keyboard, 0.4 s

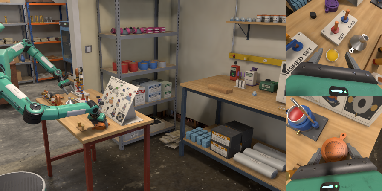R -302 771 1735, 16 84 52, 95 0 -30, 83. L -673 715 2357, 59 77 -26, -41 1 -91, 77. Base. Camera 788, 0 30 95, 100 0 0

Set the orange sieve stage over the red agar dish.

R> a12 r25 w3 e7 x8
